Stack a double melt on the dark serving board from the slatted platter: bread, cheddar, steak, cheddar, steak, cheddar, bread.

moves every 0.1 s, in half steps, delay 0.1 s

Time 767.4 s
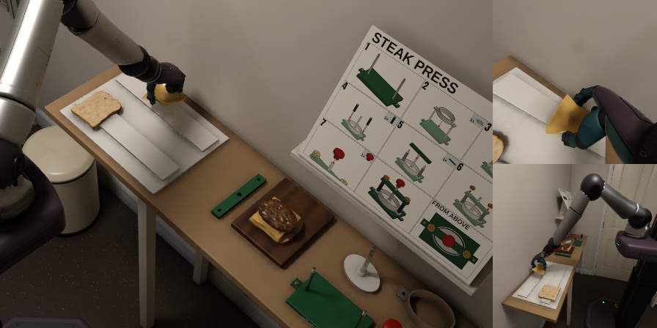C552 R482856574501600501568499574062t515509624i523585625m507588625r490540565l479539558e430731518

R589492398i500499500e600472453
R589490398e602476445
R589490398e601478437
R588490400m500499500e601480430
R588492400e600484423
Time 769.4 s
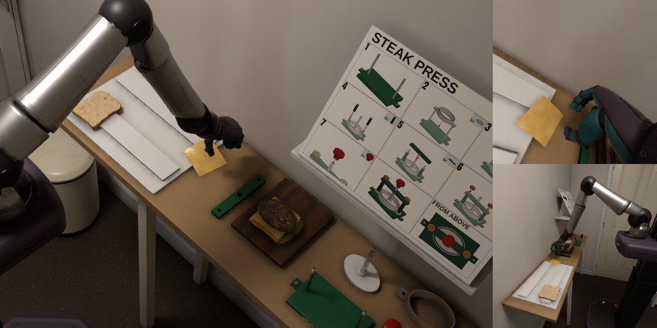C552 R517857536500600500578500563032t515522624i524569625m507570626r490540566l479539559e459727503

R453542561t500510500i500495500m500494500
R471544536t500509500i500495500m500494500
R487538516t500503500i500497500
R496524503t500501500i500499500m500499500
Rt500504499i500498500m500497499
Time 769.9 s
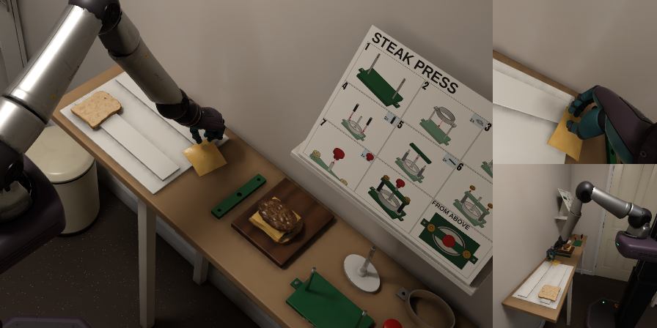C552 R509865547500600500582500558011t515533624i524560625m507559626r490540566l479539559e450736513

Rt500502500m500499500
Rt500504499i500497499m500497499
Rt500499500i500499500m499500500
Rm500501500
Rt500499501
hold
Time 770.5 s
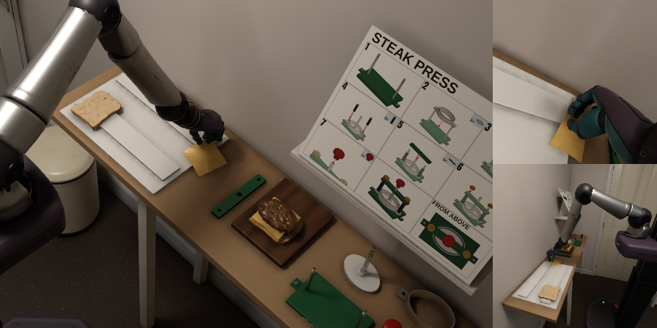C552 R509866547500600500582500558008t515535624i524558625m506558625r490540566l479539559e449737513

R499500497
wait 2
R499504497
R499510497
R499514497
R501514498
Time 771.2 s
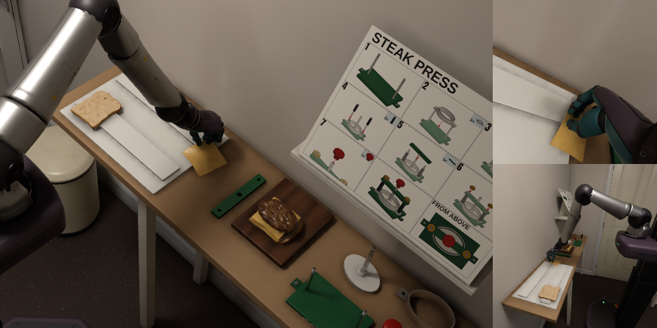C552 R509867547500600500582500558008t515535625i524558625m507559625r490540566l479539559e449738514

R501510498
hold
hold
Ri500501500
hold
hold
Rt500500499
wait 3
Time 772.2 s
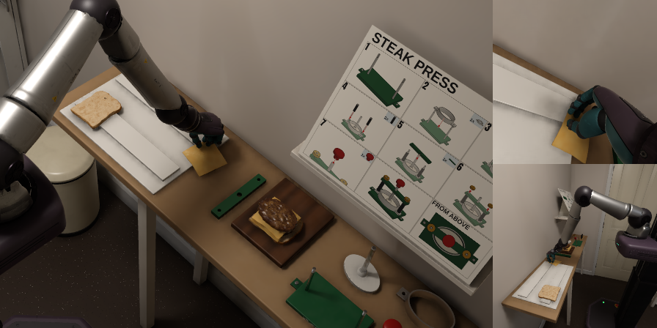C552 R509869547500600500582500558008t515535624i524558625m507559625r490540566l479539559e450740514

Rm499500500
Rt500501500i500499500m500499500
R496500507500498500500r500500498l500500499
R491500516500494500500l500501498
R486500524502492501500t500502500m500499500r500500497
R484500528502490501500
R486500529500490500500i500499500l501500499
R486500529500490500500m500499500
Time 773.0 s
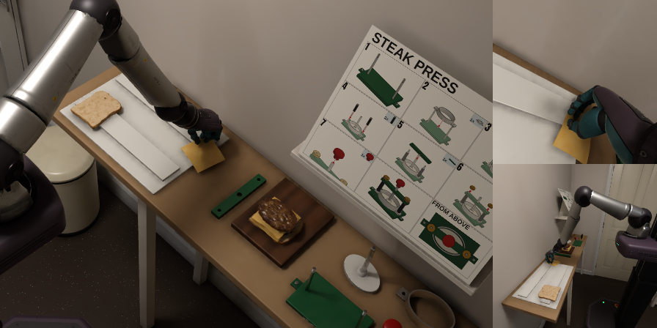C552 R507869551500600500579500562005t515537624i523557625m506557625r490540563l478540557e450740514

R486500529500490500500
R485500526500490500500
R487500527500490500500r500500501l500500501
R487500527500490500500
R487500527502490501500
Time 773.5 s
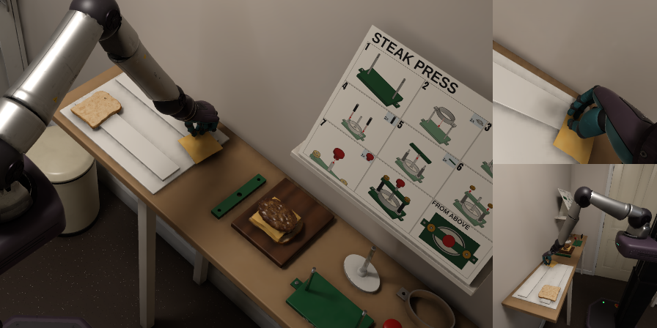C552 R504869558500600499574500568004t515537624i523556625m506556625r490540563l479540557e449741514

R486500529503490499500r500500501
R487500527503490499500
R488500525500492500500
R490500517500494500500t501500500
hold
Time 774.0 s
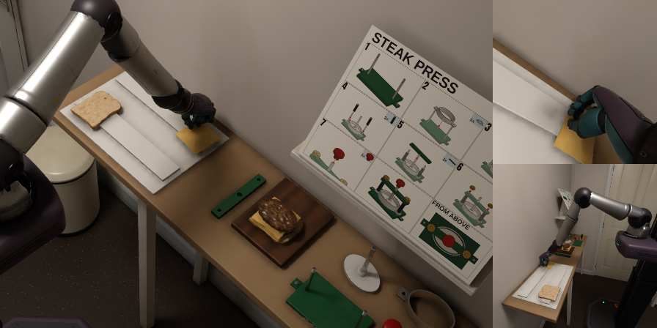C552 R502869564500600500569500573004t515537624i523556625m506556625r490540564l479540558e450741515

hold
Rl500499501
hold
R501500498
R503498499
R503500502
hold
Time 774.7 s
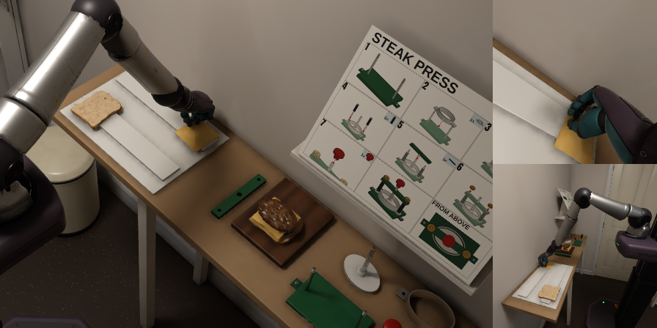C552 R501869565500600500568500573005t515536624i523556625m506556625r490540564l479539559e450742515

R503500499
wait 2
R501490498
R503484495i500501500m500501500
R507476483t500489502i501513503m500513503r500500501
R514474467503502499500t499467502i502534503m500529504
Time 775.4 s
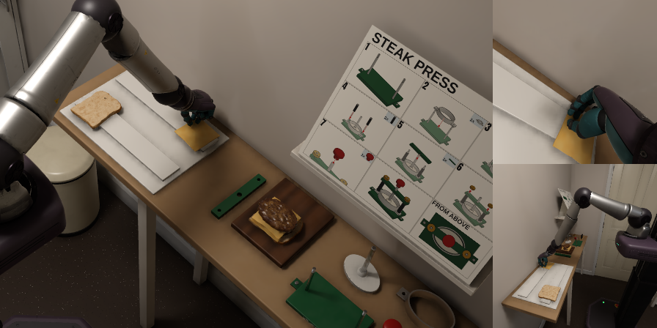C552 R501868566500600500568500573005t515536624i523556625m506556625r490540564l479539559e450741514

R519480453503504499500t500455499i501542500m500541502r500500502l500500501
R521488450t500463497i499536496m500538498
R514496462500504500500
R508498477i499509498
hold
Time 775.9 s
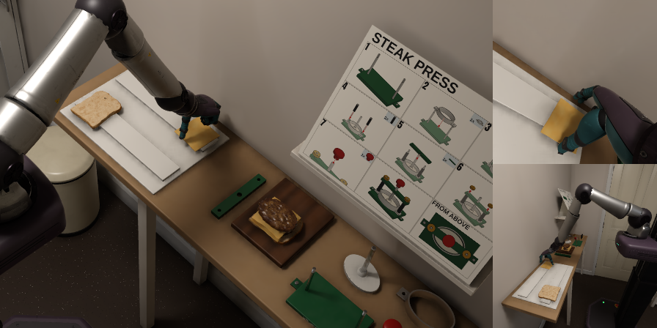C552 R505865558501600501570499572096t515490624i524603625m507603627r490540566l478539560e453736511

hold
hold
R499500497500502500500t500503501i500496502m500499500r500500499
R498502499500506500500t500507502i500494502m500496500r500500498l501501498
R497504498500508500500t500502501i500497501m500499500r500500499l501500500
R497508498t500499500i500501500m500499500r500500501
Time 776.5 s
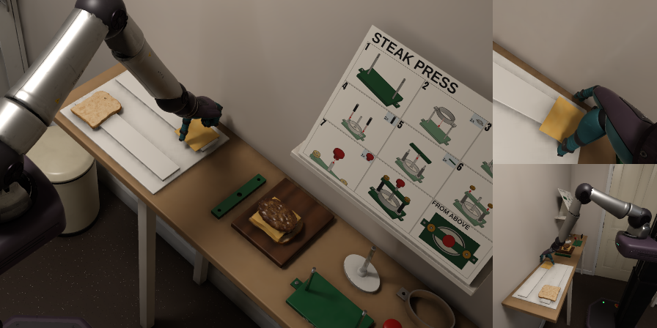C552 R505865557501600501571499570096t515491624i524602625m507605626r490540566l478539559e452736512

R499510497
R499512497i500503499
R501512498
R499514497
R501512498
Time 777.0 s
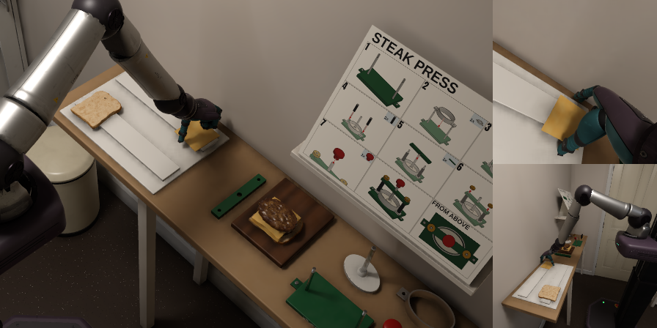C552 R505868557500600501573499569096t515490624i524604625m507604626r490540566l479539560e451739513

R499512497
R501512498
R499514497
R499512497
R499510497
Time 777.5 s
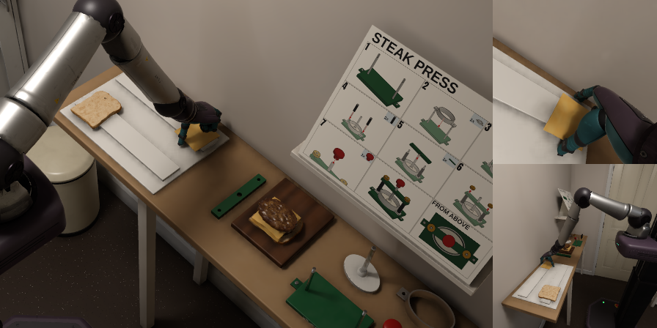C552 R505871557501600501573499569096t515490624i524604625m507604626r490540566l479539560e451742514

R501508498
R501508498
R500508496
R499498497m500501500
hold
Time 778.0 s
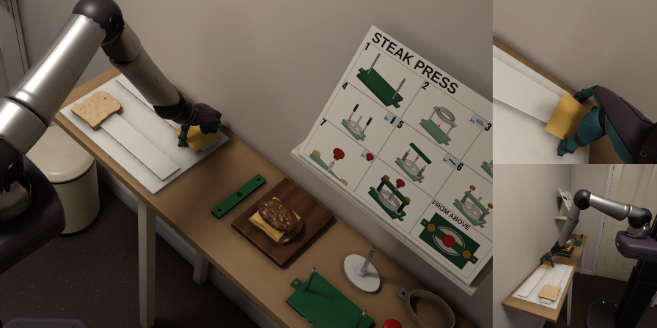C552 R505872557501600501573498569096t515490624i524604625m507603625r490540566l479539560e451743515

Rm499501500
hold
hold
Rm500501500
R498498495
R498496495
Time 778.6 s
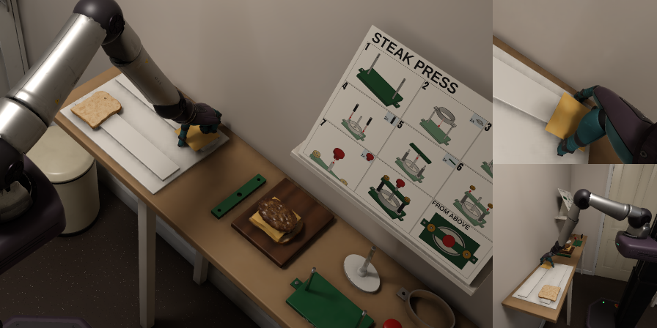C552 R505872557501600501573499569096t515490624i524604625m506604625r490540566l479539560e451743514

R498496495
Rm500499500
hold
R499498497t500508501i500494501m500494500
Rt500514501i500487501m500488500
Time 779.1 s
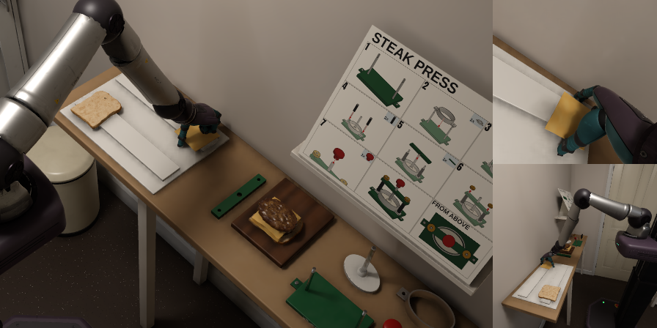C552 R505872557501600501573499569096t515490624i524604625m506604625r490540566l479539560e451742514

Rt500513500i500488500m500488500
Rt500508500i500491500m500490500
Rt500502500i500501500m500498500r500500499l500500499
Rt500505500i500498500m500496500r500500497l500500498
hold
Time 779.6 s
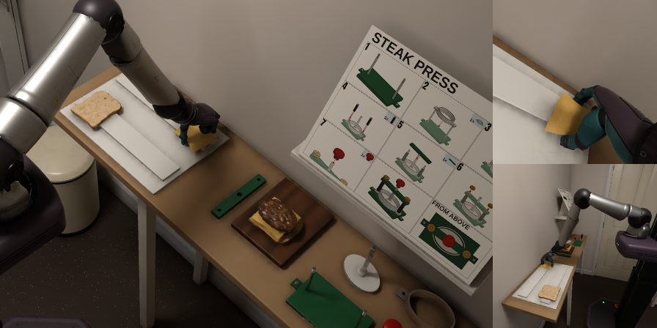C552 R504872557501600501573499569073t515503625i524592626m506591625r490540566l479539559e451742514

R499494497r500500497l500500498
R499490497r500501498l500501498
R499482497t500503500i500498500m500498500
R499476497
R501468498
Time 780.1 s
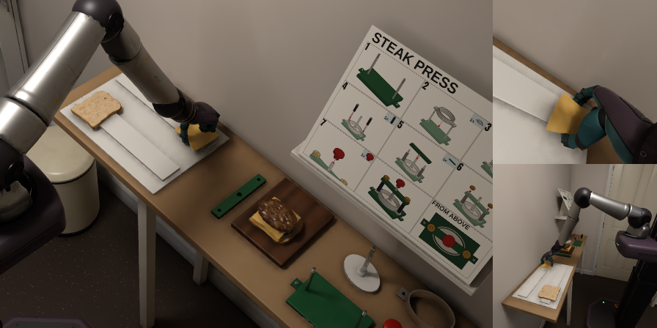C552 R504869557501600501573499569066t515508624i524588626m506588625r490541562l479540556e450740514

R501462498m500498500
R501458498
R500460496r500500501l500500501
R500472496i500499500
R499486497t500496500i500501500m500502500r499500502l500500502
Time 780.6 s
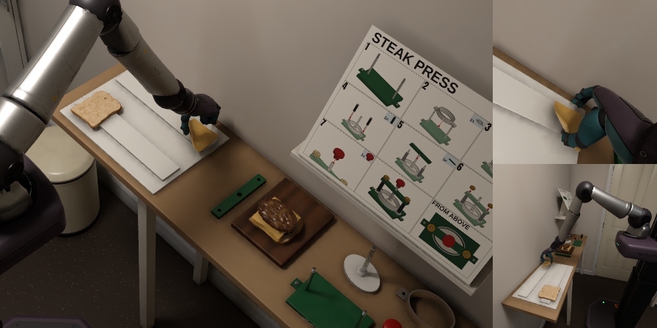C552 R504862557501600501573499569063t515509624i524588626m506586625r491541563l479540557e450734512

Rr499500502
Rt500497500l500500502
R499498497r500500502
hold
Rr500499501l501499501
R501498498
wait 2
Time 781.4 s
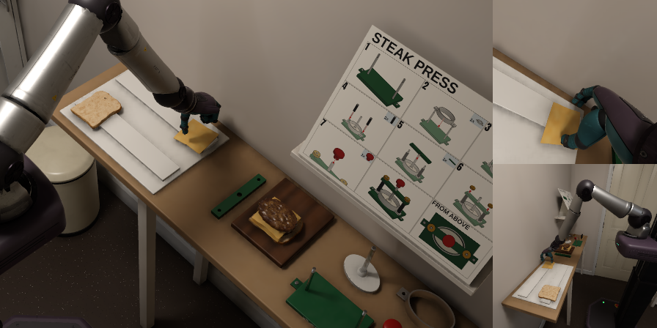C552 R504861557501600501573499569068t515506624i524588626m506588625r490540566l479539560e450733511

hold
Rt500508500i500493500m500492500
Rt500512500i500489500m500488500
Rt500512500i500489500m500488500
Rt500510500i500488500m500488500
Rt500509500i500488500m500489500
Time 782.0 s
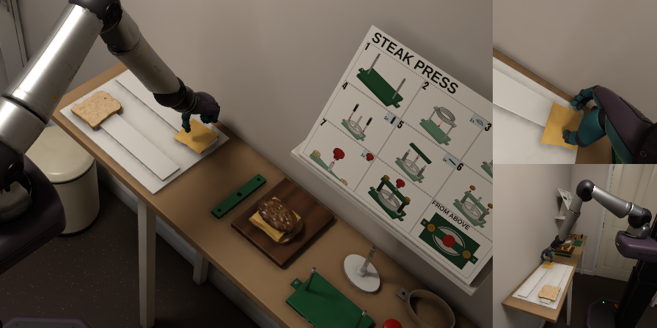C552 R504861557501600501573499569048t515516624i524579626m506578626r490540566l479539560e450733511

Rt500509500i500494500m500495500
Rt500503500i500495500m500495500
Rt500504500
Rt500502499i500496499m500497499
Rt500501500i500499500m500499500
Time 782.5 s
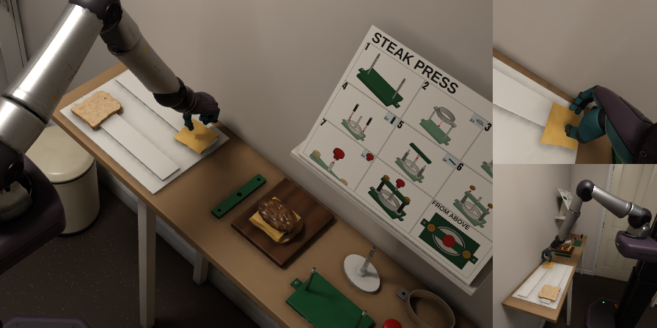C552 R504861557501600501573499569027t515525625i524568626m506567626r490540566l479539560e450733511

R501502498500502500500t500501500
R503510495500508500500
R502520492500516500500
R503528490500524500500
R502532492499524502500
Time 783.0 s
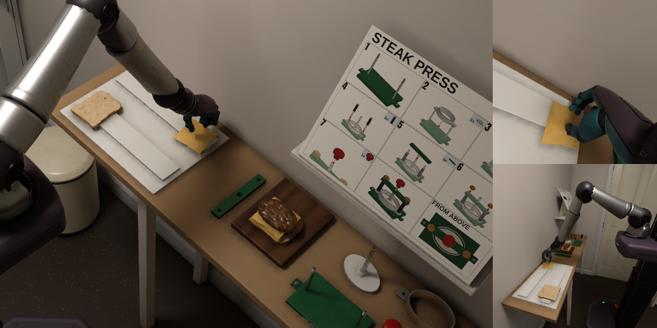C552 R505864556500600500577499564024t515527624i524567626m506566626r490540566l479539560e448735513

R502530492500518500500
R501522494
R500512496
R501504498500500500500
hold
